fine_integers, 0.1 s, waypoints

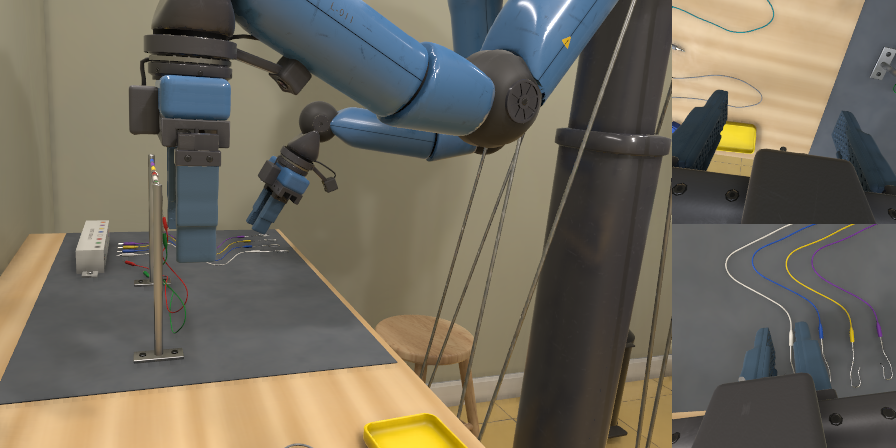R 408 -290 65, 46 -12 -88, 17 -96 22, 20. L 589 276 199, 0 0 -100, 0 -100 0, 94. Base. Camera 634 747 319, -34 -91 -23, -94 33 6
40801,-29021,6484,28656,3215,6750,2042,58903,27556,19886,-31414,24,-27,9400,0,0,0

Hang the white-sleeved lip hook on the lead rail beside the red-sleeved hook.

38681,-30817,3684,31030,237,4734,2042,58890,27545,19913,-31412,24,-25,9400,6,-35,-1
